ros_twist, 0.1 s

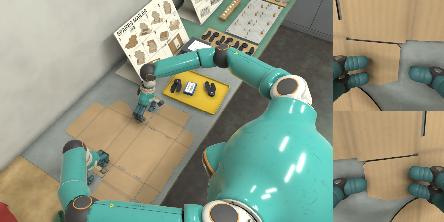R 552 -151 806, 0 20 -98, 0 98 20, 49, tips 0 -34 130, 12 31 131, -12 31 131. L 554 173 806, 0 -20 -98, 1 98 -20, 47, tips 0 33 129, 12 -31 131, -12 -31 131. Base. Camera 35 472 1881, 33 -51 -79, -84 -54 -1

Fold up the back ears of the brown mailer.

right_twist: {linear: {x: -0.001, y: 0.005, z: 0.001}, angular: {x: 0.00, y: 0.00, z: 0.00}}
right_gripper: {position: 0.048}
right_thumb: {thumb_x: 0.000, thumb_y: 0.010, thumb_z: 0.003}
right_index: {index_x: 0.000, index_y: 0.000, index_z: 0.000}
right_middle: {middle_x: 0.000, middle_y: 0.000, middle_z: 0.000}
left_twist: {linear: {x: 0.000, y: 0.000, z: 0.000}, angular: {x: 0.00, y: 0.00, z: 0.00}}
left_gripper: {position: 0.047}
left_thumb: {thumb_x: 0.000, thumb_y: 0.000, thumb_z: 0.000}
left_index: {index_x: 0.000, index_y: 0.000, index_z: 0.000}
left_middle: {middle_x: 0.000, middle_y: 0.000, middle_z: 0.000}
cmd_vel: {linear: {x: 0.000, y: 0.000}, angular: {z: 0.00}}
